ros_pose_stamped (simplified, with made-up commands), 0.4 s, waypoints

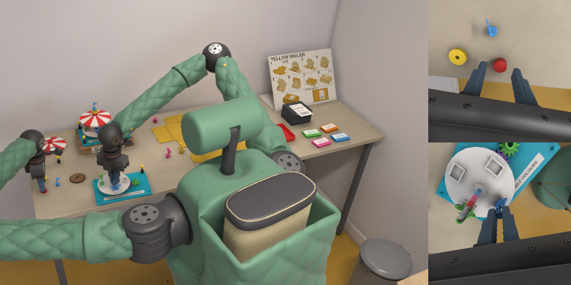R 563 148 92, 0 0 -100, -80 -60 0, 10. L 737 381 39, 0 -1 -100, -96 27 0, 42. Camera -625 568 1155, 65 -49 -58, -56 -83 6
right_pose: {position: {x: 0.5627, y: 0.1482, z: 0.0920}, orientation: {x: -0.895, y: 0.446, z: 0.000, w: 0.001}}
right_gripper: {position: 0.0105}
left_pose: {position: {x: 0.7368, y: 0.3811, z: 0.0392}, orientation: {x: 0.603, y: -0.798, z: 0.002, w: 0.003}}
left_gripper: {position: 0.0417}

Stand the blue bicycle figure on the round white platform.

right_pose: {position: {x: 0.5626, y: 0.1484, z: 0.0920}, orientation: {x: -0.895, y: 0.446, z: -0.001, w: 0.001}}
right_gripper: {position: 0.0225}
left_pose: {position: {x: 0.7371, y: 0.3809, z: 0.0396}, orientation: {x: 0.603, y: -0.798, z: 0.002, w: 0.003}}
